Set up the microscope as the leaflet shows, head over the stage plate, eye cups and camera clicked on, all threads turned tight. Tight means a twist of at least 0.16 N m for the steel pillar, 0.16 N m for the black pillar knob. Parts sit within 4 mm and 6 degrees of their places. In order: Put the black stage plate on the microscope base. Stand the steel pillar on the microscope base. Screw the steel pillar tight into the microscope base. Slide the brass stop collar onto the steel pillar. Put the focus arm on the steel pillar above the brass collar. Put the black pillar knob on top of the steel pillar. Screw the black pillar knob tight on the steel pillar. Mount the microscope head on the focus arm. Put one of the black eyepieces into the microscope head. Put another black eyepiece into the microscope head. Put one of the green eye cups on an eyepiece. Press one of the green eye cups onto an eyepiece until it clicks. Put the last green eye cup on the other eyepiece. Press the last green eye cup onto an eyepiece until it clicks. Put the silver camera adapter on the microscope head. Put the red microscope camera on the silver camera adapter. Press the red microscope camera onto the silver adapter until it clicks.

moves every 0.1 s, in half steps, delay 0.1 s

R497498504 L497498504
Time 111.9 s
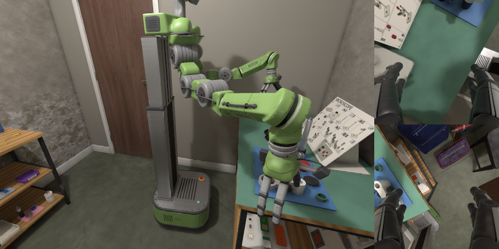C525 R555595340515599500429511430126t518426647i518574647m482574647r482426647e516542412 L635585540507597476401504484126t518574647i518426647m482426647r482574647e559550567

R497492504 L497494504
R499478503e502480499 L498480501e504482498
R499464503e502466499 L498466501e504466498
R498458501e502458499 L498460501e502460499
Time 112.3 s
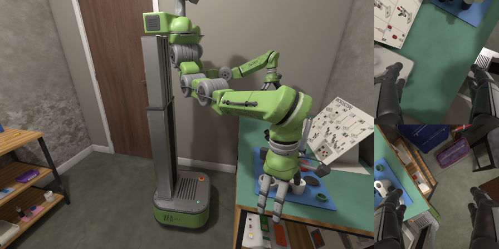C525 R555593340515599500429511430126t518426647i518574647m482574647r482426647e516540412 L635583540507597476401503484126t518574647i518426647m482426647r482574647e559549567

R496470505e502468499 L497472504e502470499
R497484504 L497486504
hold
R499498503
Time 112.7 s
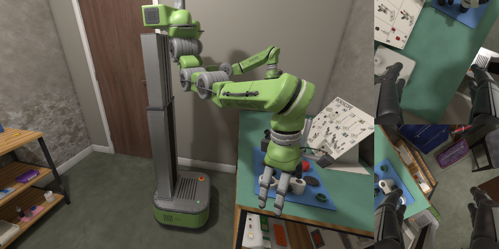C525 R554588340515599500429511430126t518426647i518574647m482574647r482426647e516534412 L635578540507597476401503484126t518574647i518426647m482426647r482574647e559543567

hold
hold
L498484517502518492500t500497500i500504500m500504500r500496500
L496472531506538486500t500491500i500509500m500509500r500491500
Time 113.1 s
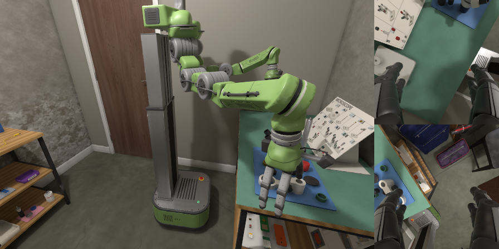C525 R555588340515599500429511430126t518426647i518574647m482574647r482426647e516534412 L635578540507597476401504485126t518574647i518426647m482426647r482574647e559543567

L497468538511564478500t500488500i500512500m500512500r500488500
L496472536516584471500t500490500i500511500m500511500r500489500
L497480533522594468500t500493500i500511500m500511500r500489500
Re502500499 L497484529524596469500t500494500i500511500m500511500r500489500e475486504
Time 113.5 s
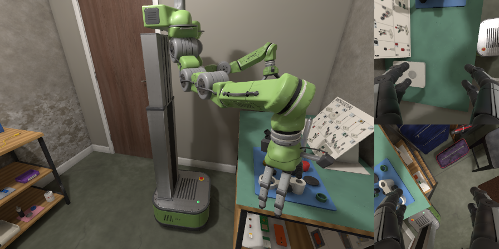C525 R555588340515599500429511430126t518426647i518574647m482574647r482426647e516534412 L635572547514597480408520535105t518561647i518440647m482440647r482560647e556540569

L499488528525596471500t500495500i500511500m500511500r500489500e479492502
L496492527528596472500t500494500i500504500m500504500r500496500e481504503
L496496527530594475500t500493500i500504500m500504500r500496500e483516502
L498494526532594474500t500499500i500501500m500501500r500499500
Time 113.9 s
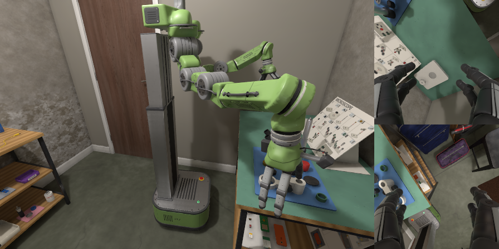C525 R555588340515599500429511430126t518426647i518574647m482574647r482426647e516534412 L635570553523596486457523587087t518553647i518450647m482450647r482550647e551539571

L498496526534594475500t500494500i500517499m500517499r500483499
L497496524538594478500t500500499i500502500m500502500r500498500
L497496524539594479500t500497500i500502500m500502500r500498500
L497496524540592481500t500498500i500493500m500493500r500507500
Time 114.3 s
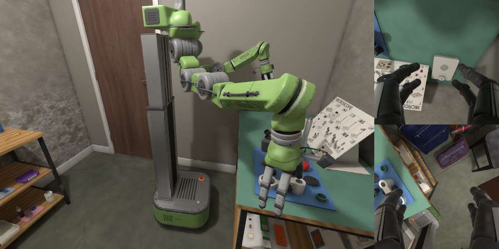C525 R555588340515599500429511430126t518426647i518574647m482574647r482426647e516535412 L636569558531595491525501597075t518549647i518458647m482458647r482542647e546541571

L497498524542592482500
L498496522545592483500t500499500
L498496522546590485500
L497496524549590485500
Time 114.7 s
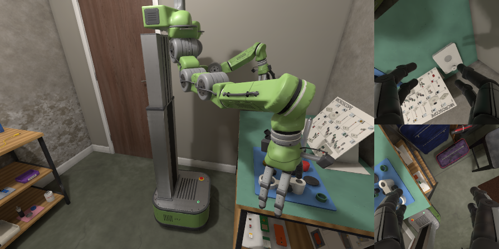C525 R555588340515599500429511430126t518426647i518574647m482574647r482426647e516535412 L636569562539592497576469557078t518547647i518453647m482453647r482547647e541541572

L497496524552588486500
L497496524552588488500
L497494524553586490500
L497494529556586491500
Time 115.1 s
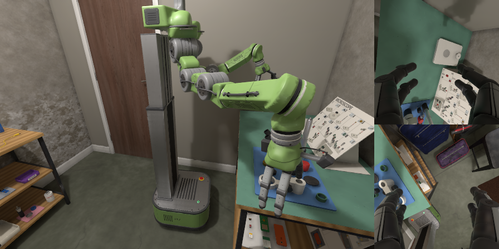C525 R555588340515599500429511430126t518426647i518574647m482574647r482426647e516535412 L636568566547588501588453497078t518547647i518453647m482453647r482547647e537545573

L497494529560584493500
L498492530562582494500
L498490535562582494500
L497488540562578497500
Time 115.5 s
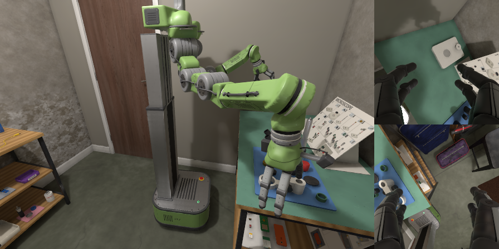C525 R555588340515599500429511430126t518426647i518574647m482574647r482426647e516535412 L636566573555583508558469424078t518547647i518453647m482453647r482547647e533548574

L497486545553564497500
L499486546540546499500
L499492532521524500500
L499496514507508501500
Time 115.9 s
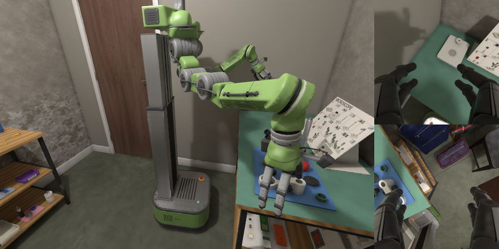C525 R554588340515599500429511430126t518426647i518574647m482574647r482426647e516535412 L636563581560579511520499402078t518547647i518453647m482453647r482547647e530550575

hold
Le526548498
Le526548498
Le526548502
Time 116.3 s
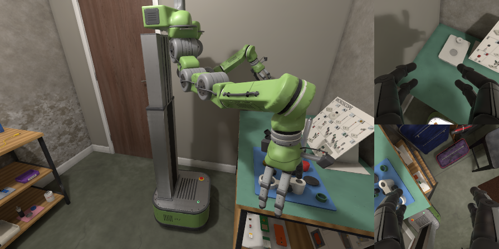C525 R555588340515599500429511430126t518426647i518574647m482574647r482426647e516535412 L636563582560579512519500402078t518547647i518453647m482453647r482547647e530550576

Le526548502
L496498505
hold
Le525548500
Le526548502
Le526548502
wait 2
B500501498
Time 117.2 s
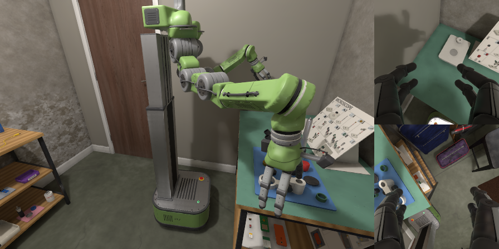C525 R555588340515599500429511430126t518426647i518574647m482574647r482426647e516535412 L636563582560579512519500402078t518547647i518453647m482453647r482547647e530550576

B500502493
B499505485
B499508476
B499511468
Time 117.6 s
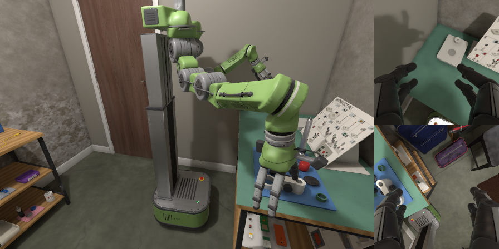C525 R549588339515599500427511432126t518426647i518574647m482574647r482426647e514535412 L637563579561579510516500401078t518547647i518453647m482453647r482547647e531550576

B499513460
B499516453
B499518445
B499520439
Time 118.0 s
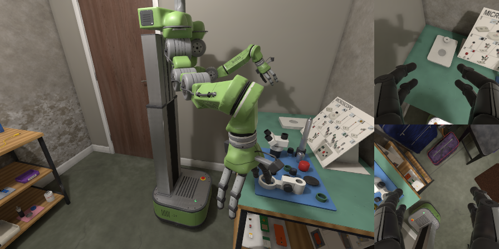C525 R526588338515599498420511441126t518426647i518574647m482574647r482426647e501535414 L642563565561579503504500400078t518547647i518453647m482453647r482547647e536550575

B498522433
B498524428
B498526423
B499527420
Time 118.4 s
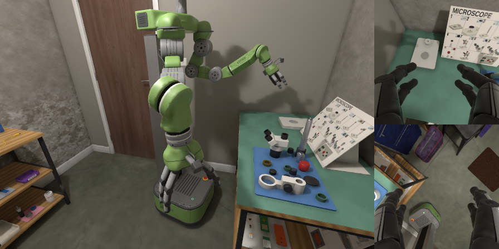C525 R494588341514599495411511456126t518426647i518574647m482574647r482426647e480535420 L647563544561579492487500401078t518547647i518453647m482453647r482547647e544550572

B499528417
B499529415
B499529413
B499529412
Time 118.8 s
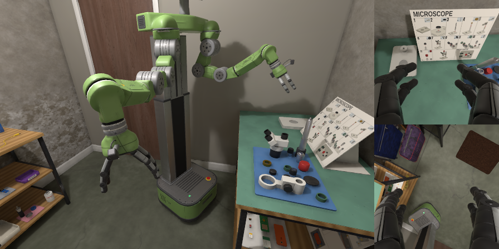C525 R446588356512599492402511481126t518426647i518574647m482574647r482426647e456535434 L647563512557579476462500408078t518547647i518453647m482453647r482547647e554550567

B499529412
B498529414
B498528416
B499527419
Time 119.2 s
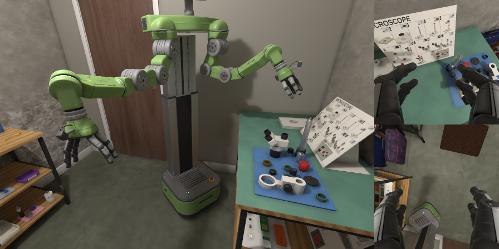C525 R405588381510599489401511506126t518426647i518574647m482574647r482426647e435535455 L639563482549579463440500420078t518547647i518453647m482453647r482547647e563550558

B499526422
B499525426
B498523431
B499521437
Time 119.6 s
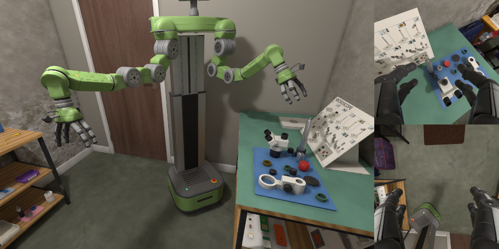C525 R376588411507599487405511528126t518426647i518574647m482574647r482426647e421535477 L626563458540579453424500435078t518547647i518453647m482453647r482547647e569550549

B499518444
B499516450
B498514458
B499512465
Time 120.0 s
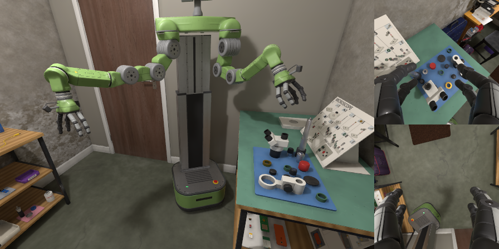C525 R359588437505599486410511542126t518426647i518574647m482574647r482426647e413535495 L614563443532579447414500448078t518547647i518453647m482453647r482547647e571550542

B499509473
B500506481
B500503490
hold
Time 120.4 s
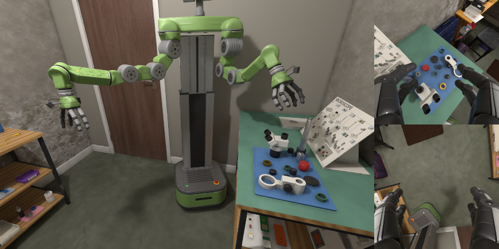C525 R354588448504599486413511548126t518426647i518574647m482574647r482426647e411535505 L608563438528579445411500454078t518547647i518453647m482453647r482547647e572550538

hold
hold
hold
hold
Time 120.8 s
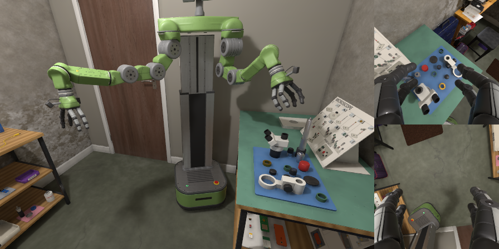C525 R353588449504599486413511549126t518426647i518574647m482574647r482426647e411535505 L607563437528579445411500455078t518547647i518453647m482453647r482547647e572550537

E508502
E531508
E564517
E598526
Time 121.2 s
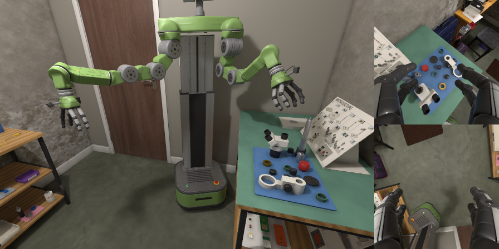C525 R353588449504599486413511549126t518426647i518574647m482574647r482426647e411535505 L607563437528579445411500455078t518547647i518453647m482453647r482547647e572550537

E622532
E630534
E621531
E594525
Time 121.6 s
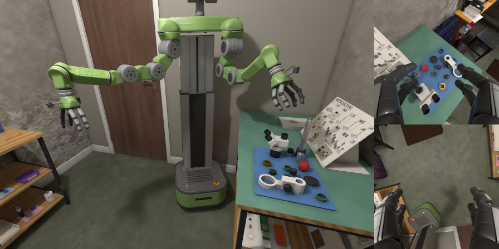C525 R353588449504599486413511549126t518426647i518574647m482574647r482426647e411535505 L607563437528579445411500455078t518547647i518453647m482453647r482547647e572550537

E558515
hold
hold
hold
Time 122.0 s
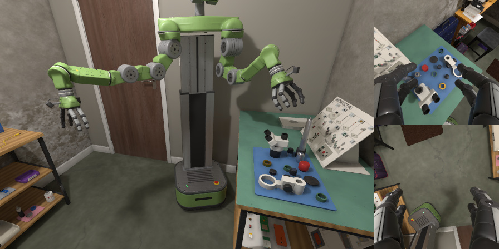C525 R353588449504599486413511549126t518426647i518574647m482574647r482426647e411535505 L607563437528579445411500455078t518547647i518453647m482453647r482547647e572550538

hold
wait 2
L508512491
L518528481
L528546466500498500500
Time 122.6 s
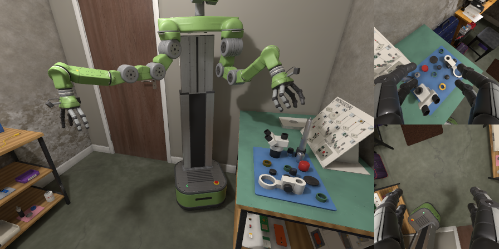C525 R353588449504599486413511549126t518426647i518574647m482574647r482426647e411535505 L608565436528579445411500455078t518547647i518453647m482453647r482547647e572550537

L535562456502496501500
L539578447502494501500
L541590443502492501500
L541596443502490501500
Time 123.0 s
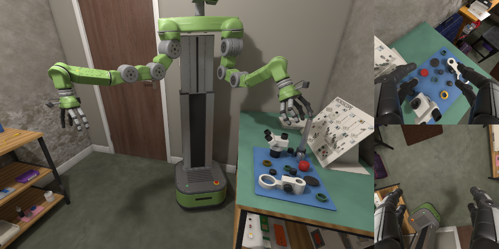C525 R353588449504599486413511549126t518426647i518574647m482574647r482426647e411535505 L615579426529580448412500452078t518547647i518453647m482453647r482547647e575552530

L540598445499490502500
L538602448499490502500
L536604452500490500500
L531594458500492500500
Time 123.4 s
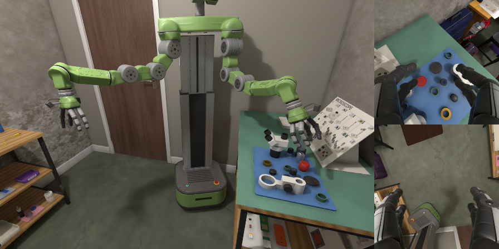C525 R353588449504599486413511549126t518426647i518574647m482574647r482426647e411535505 L622597415531582451416500446078t518547647i518453647m482453647r482547647e579556519

L525582466
L519564476498498499500
L515548486
L507524493
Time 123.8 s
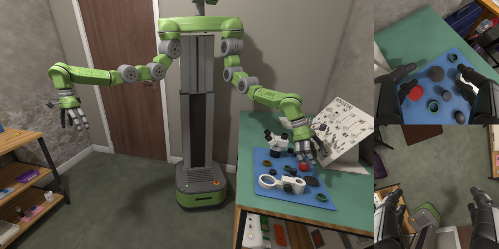C525 R353588449504599486413511549126t518426647i518574647m482574647r482426647e411535505 L628616407533582453418500443078t518547647i518453647m482453647r482547647e583557510

hold
L501498503499500502500
hold
hold
